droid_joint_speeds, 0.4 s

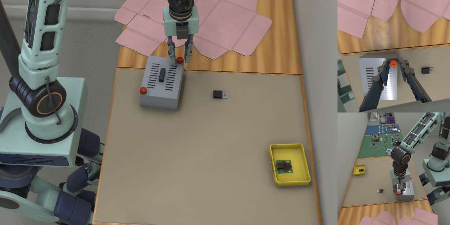R joints -42 15 -9 111 3 54 -69, 387 239 93, 0 0 -100, 99 17 0, 29. Torso joints 238. Base. Camera 417 -712 1176, -4 56 -82, 100 6 -1

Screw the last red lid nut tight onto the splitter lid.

[0.18, -0.01, 0.22, 0.01, -0.09, -0.01, -1.25, 1.00, 0.000, 0.000, 0.000, 0.000]
